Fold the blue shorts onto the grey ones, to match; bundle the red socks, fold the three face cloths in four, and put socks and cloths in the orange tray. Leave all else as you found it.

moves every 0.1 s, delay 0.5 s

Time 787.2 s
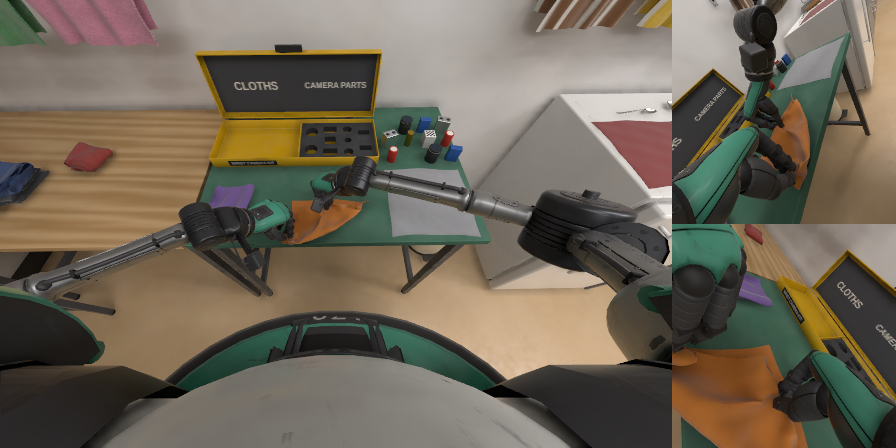C560 R493632344499600502433498574000t515538626i521550625m505552626r488547622l472549610e585568287 L470624315507600507434510426000t516463625i524449626m508450626r487453622l472451609e382563245 E500557

R505490499500501499500 L501495501
R505490499500501500500 L500494501500498500500
R506489499500501500500 L500494501
R508488498500502500500 L500494502500498500500
R510488497 L501493504500498500500
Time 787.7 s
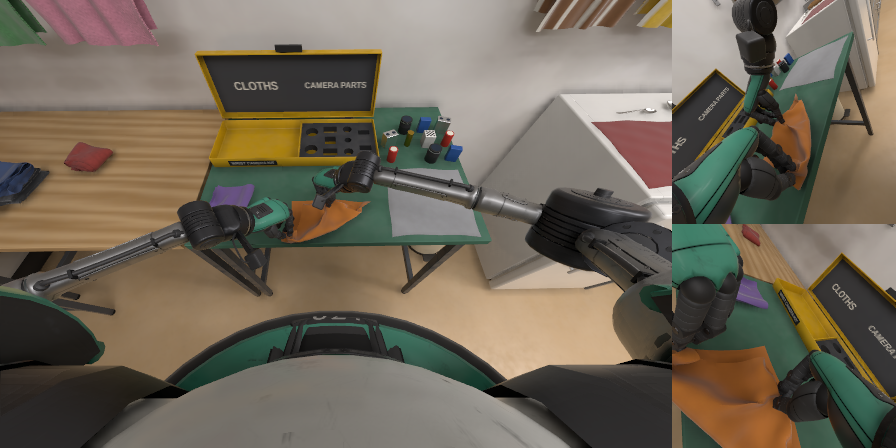C560 R495628344499600502434498575000t515538626i521550625m505552626r488547622l472549610e587567287 L470623315506599508435511425000t516463625i524449626m508450626r487453622l472451609e382563245 E500557

R513487495500502501500 L502492505500497500500
R516487494500503501500 L502491505499497500500
R518487493501503500500 L502490506499496501500
R519487493501503500500 L502490507500496501500
R519486493501503500500 L502490508500496500500
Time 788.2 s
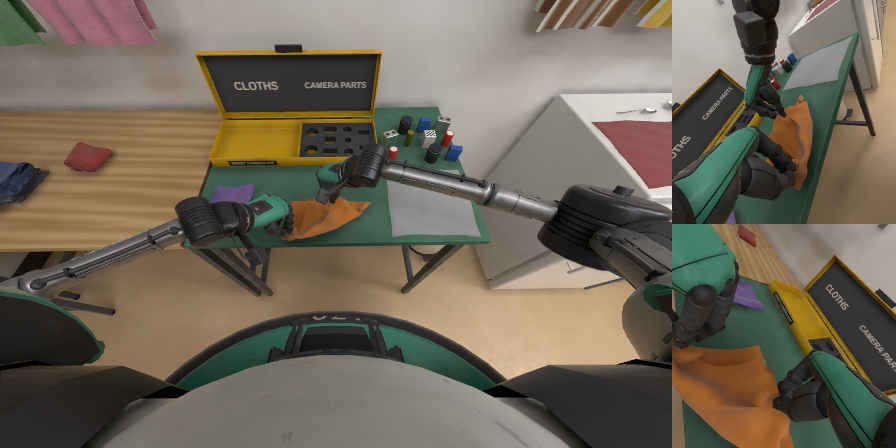C560 R498622343499600502436498577000t515538626i521550625m505552626r488547622l472549610e591564285 L470620316506599508437510423000t516463625i524449626m508450626r487453622l472451609e382563246 E500557

R519487493500503501500e518489490 L502489509500496500500
R518488494500503501500e517489491 L502489509499496500500
R516488495501503501500 L502490509500496500500
R514489496501503500500 L502491509500496500500
R512490498500503500500 L502490509500496500500
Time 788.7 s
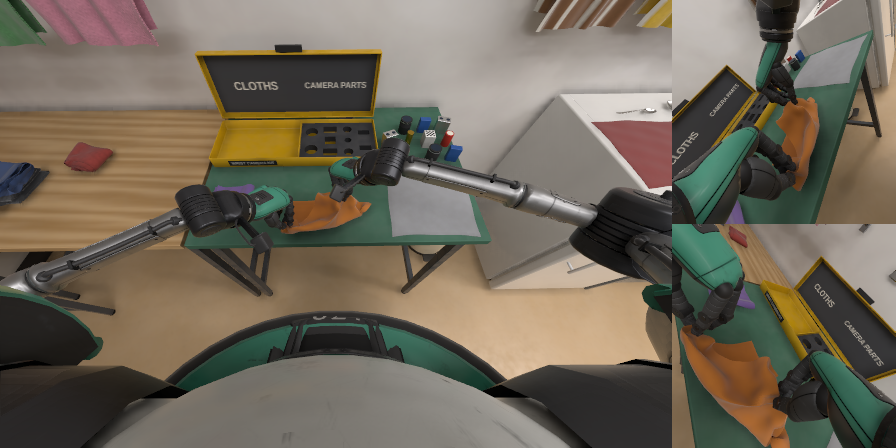C560 R507615339498600504440496580000t515538626i521550625m505552626r488547622l472549610e600561280 L471615319505600508442509419000t516463625i524449626m508450626r487453622l472451609e384565248 E500557

R511491499500503500500 L502490509500496501500
R510491498500503500500 L502491509500497500500
R510491498501503500500 L502491509500497500500
R509492499501503500500 L502491509500497500500
R509493499500503500500 L502491509500497500500
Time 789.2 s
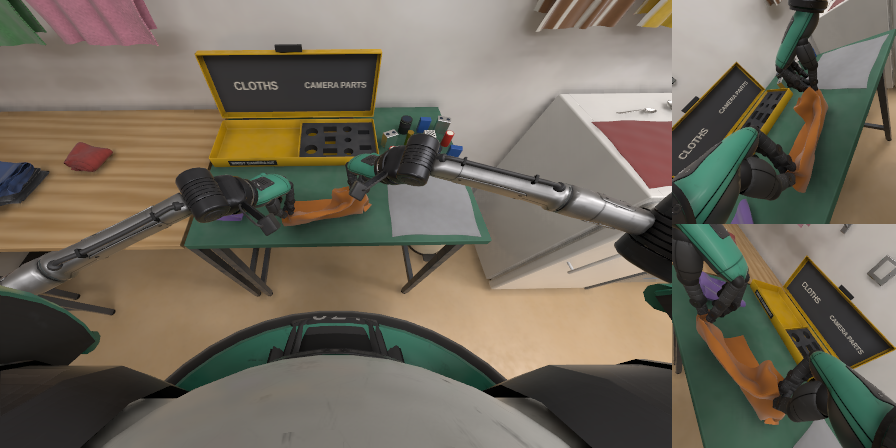C560 R516609337497600505445494583000t515538626i521550625m505552626r488547622l472549610e608557276 L472610324505600508448509415000t516463625i524449626m508450626r487453622l472451609e387567252 E500557

R508493499500503501500 L502492509500497500500
R507493500501503501500 L502492508500497500500
R506494500501503500500 L501492508
R506494499 L501493508501498500500e503499508
R506495499500502500500 L501494508501498501500e504499508
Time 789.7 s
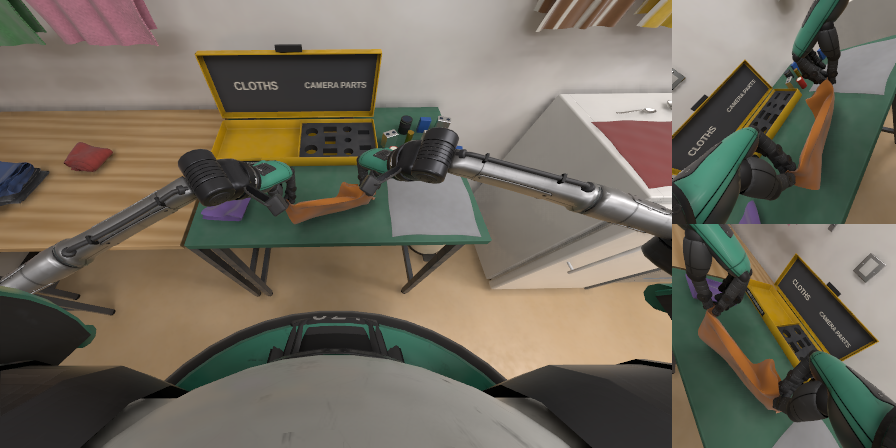C560 R521604336497600507449493586000t515538626i521550625m505552626r488547622l472549610e611554273 L473605329504600508454509412000t516463625i524449626m508450626r487453622l472451609e390570256 E500557

R505496500500503500500 L501494508500498501500
R504496500 L501494507500498500500
L500497504
hold
hold
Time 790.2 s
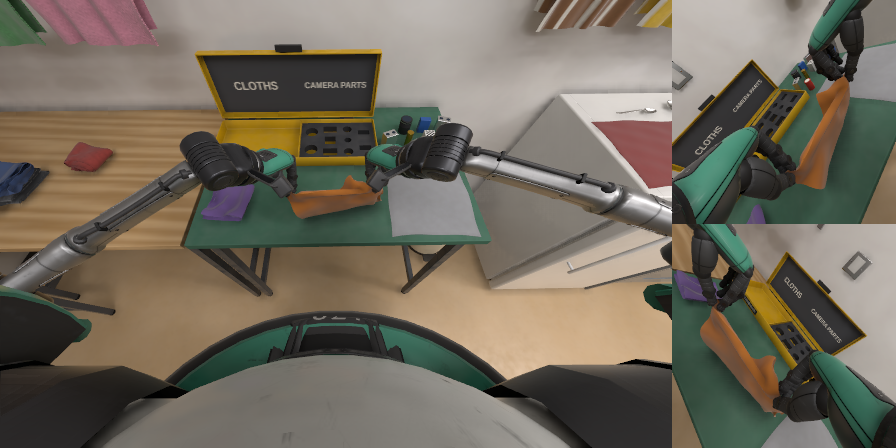C560 R524601336496600508453491588000t515538626i521550626m505552626r488547622l472549610e614553271 L474601333504600508458509410000t516463625i524449626m508450626r487453622l472451609e392570260 E500557

hold
hold
hold
R501499500 L499499500
R501496503501501500500 L500495502
R501492505 L500491505501500500500
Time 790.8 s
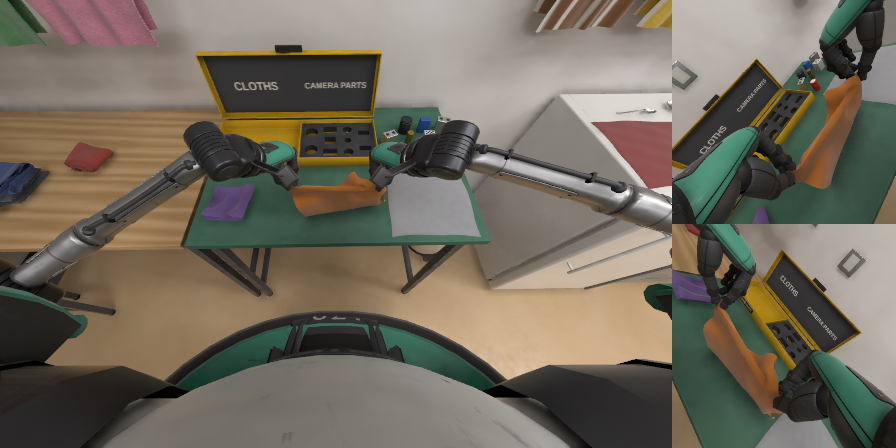C560 R525600336496600508456491589000t515538625i521550626m505552626r488547622l472549610e614552270 L474600336503600508460509409000t516463625i524449626m508450626r487453622l472451609e394571262 E500557

R500490507501501501500 L501488508502499500500
R500490509502501501500 L501486509
R501489510 L501485509501499499500
R501488511502501501500 L501485510502499499500
R501488512502501501500 L502485512503499499500
R500489513503501501500 L501484513503500499500
R500489514503501501500 L501485514503500499500
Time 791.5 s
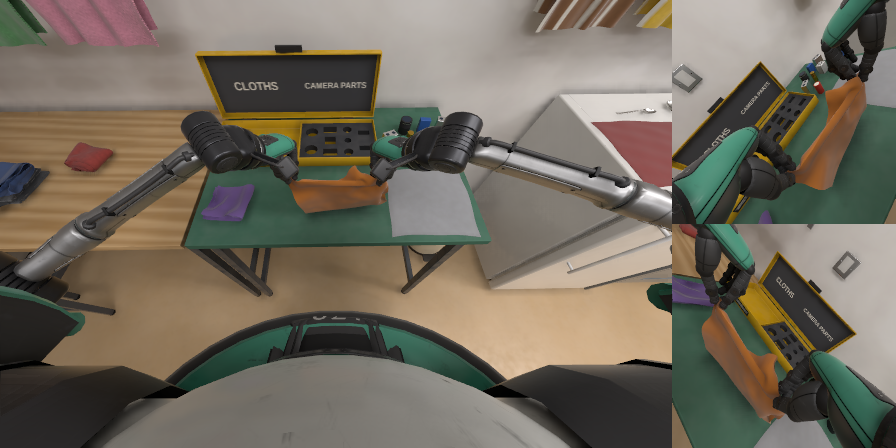C560 R525596339496599510457489590000t515538625i521550626m505552626r488547622l472549610e614552271 L475595339503599510461510409000t516463625i524449626m508450626r487453622l472451609e395570265 E500557

R500489515503501502500 L501486515503499499500
R500490516504501502500 L501487517503498498500
R500490517504502502500 L500486518504499498500
R500491519504502502500 L500487518505499498500
R500491520505502502500e496498506 L500487519505498498500
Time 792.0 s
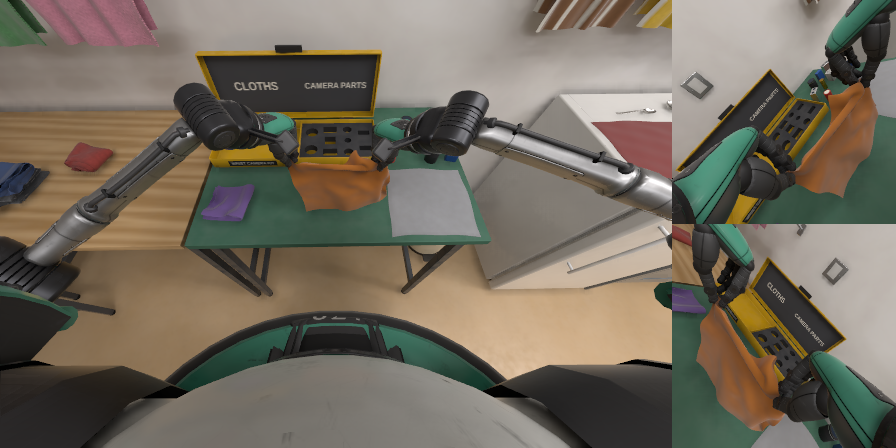C560 R526590345494599514459485590000t515538625i521550626m505552626r488547622l472549610e612551273 L476587345505599514462515409000t516463625i524449626m508450626r487453622l472451609e397570269 E500557

R500492520505501502500 L500488521505498498500
R500493521505501502500 L500490521505499499500
R500495521505501502500 L500492521505499499500
R500497520505501502500 L499495520505499498500
R500499520505501502500 L499498520505500498500
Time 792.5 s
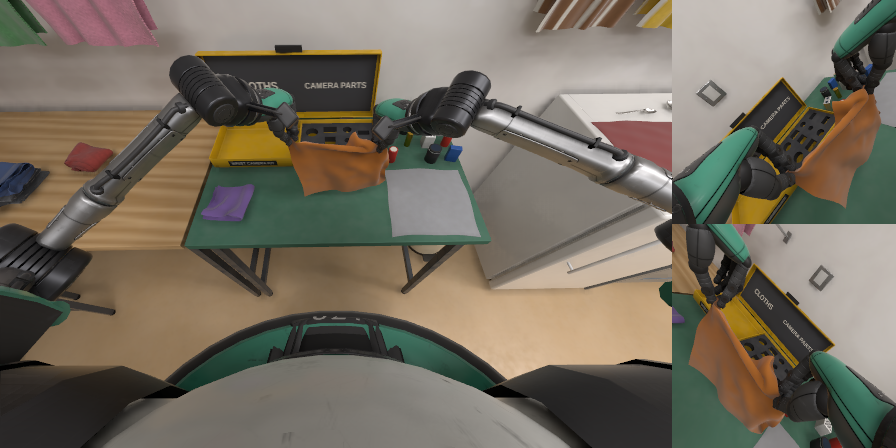C560 R526585355491597521462477590000t515538625i521550625m505552626r488547622l472549610e611550276 L476580355508597521465523409000t516463625i524449626m508450626r487453622l472451609e400569273 E500557

R500500519504500501500 L499499519505500498500
R500500518504500501500 L500500518505500498500
R501500517504500502500 L500500517504500499500
R500501516504500502500 L500501516504500499500
R500501515504500501500 L499501515504500499500
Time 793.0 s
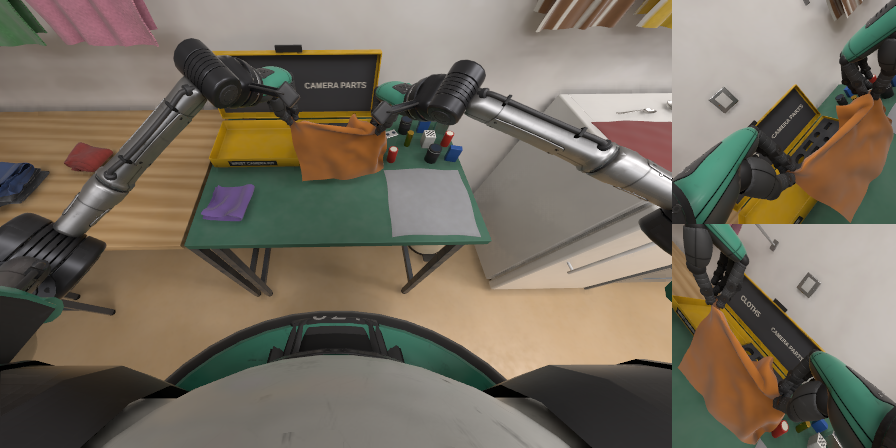C560 R526583367488595530465468588000t515538625i521550625m505552626r488547622l472549610e608552279 L476577367510595529467531411000t516463625i524449626m508450626r487453622l472451609e404569277 E500557

R500502514504500501500 L499502513503500499500
R500502512503500501500 L500502511503500499500
R501501507 L500501507
hold
hold
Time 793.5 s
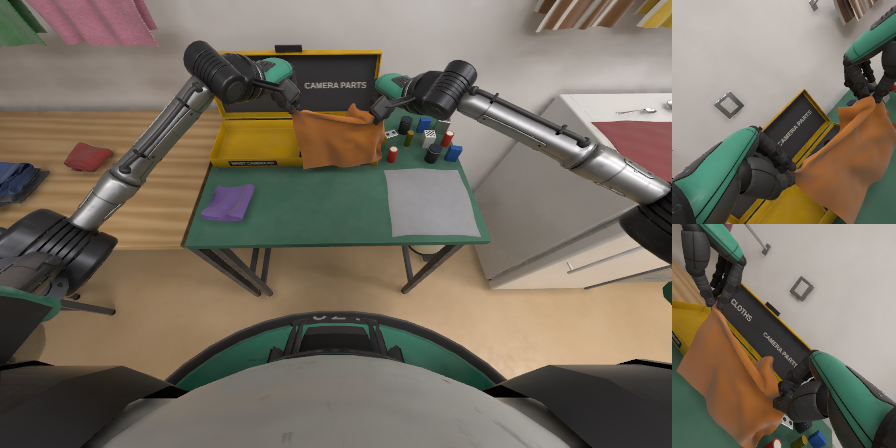C560 R526583376486592536465462586000t515538625i521550625m505552626r488547622l472549610e605553281 L476577376513592536468538413000t515463625i524449626m508450626r487453622l472451609e407570279 E500557

R500499499
hold
hold
hold
hold
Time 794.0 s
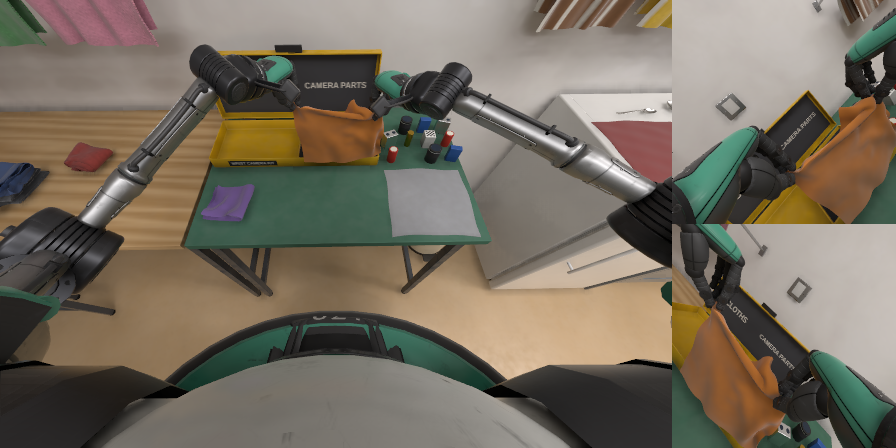C560 R526584379485591538466459585000t515538625i521550625m505552626r488547622l472549610e603554282 L476578379513591538468541414000t515463625i524449626m508450626r487453622l472451609e408570279 E500557

hold
hold
hold
L500500500
hold
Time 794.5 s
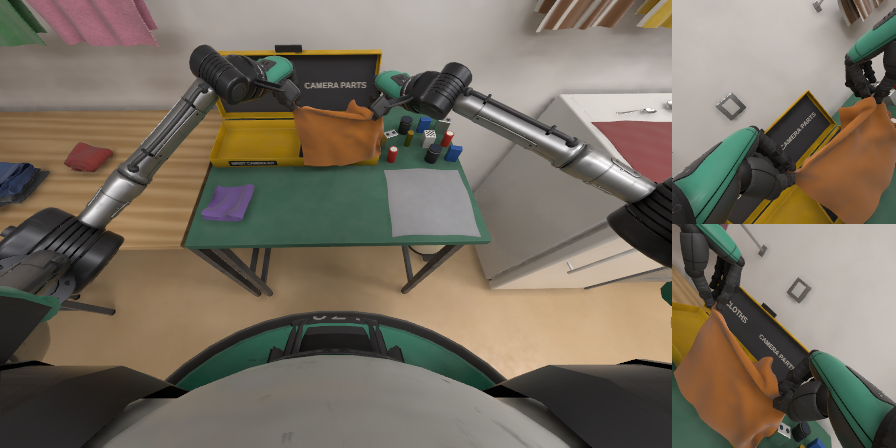C560 R526584379485591538466459585000t515538625i521550625m505552626r488547622l472549610e603554282 L476578379513591538468541414000t515463625i524449626m508450626r487453622l472451609e408570279 E500557

hold
hold
hold
hold
hold
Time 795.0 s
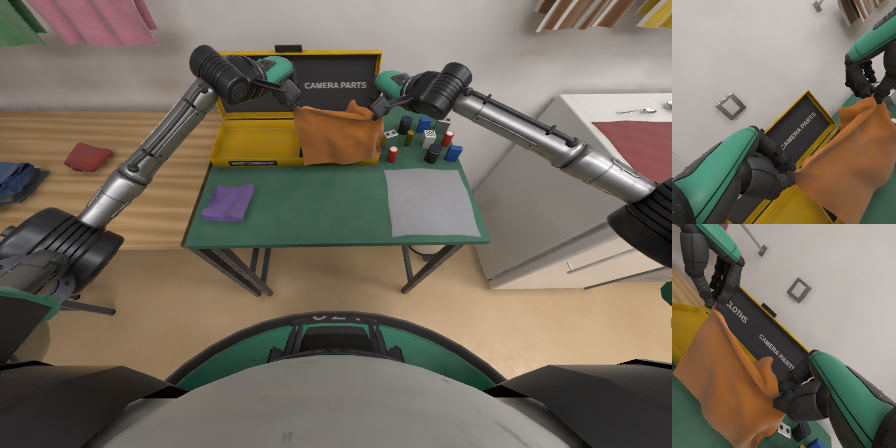C560 R526584379485591538466459585000t515538625i521550625m505552626r488547622l472549610e603554282 L476578379513591538468541414000t515463625i524449626m508450626r487453622l472451609e408570279 E500557

hold
hold
hold
R500503503 L500504503
R499507506 L499508506
R499510507 L499511507
